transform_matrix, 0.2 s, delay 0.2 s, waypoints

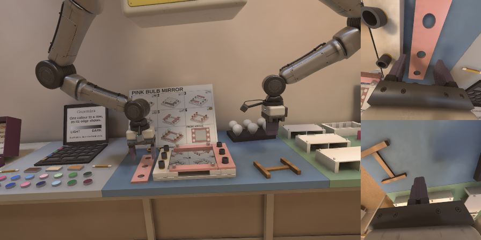R 147 -292 98, 0 1 -100, 100 0 0, 0. L 94 190 53, 0 0 -100, -4 100 0, 63. Base. Camera -645 -13 361, 97 7 -24, 6 -100 -8
right matrix: 0.001 1.000 0.001 0.147 1.000 -0.001 0.005 -0.292 0.005 0.001 -1.000 0.098; gripper: 0.000
left matrix: -0.999 -0.037 0.004 0.094 -0.037 0.999 -0.003 0.190 -0.004 -0.003 -1.000 0.053; gripper: 0.063
base: 0.000 0.000 0.000

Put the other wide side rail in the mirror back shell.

left matrix: -0.999 -0.037 0.004 0.094 -0.037 0.999 -0.003 0.190 -0.004 -0.003 -1.000 0.033; gripper: 0.064
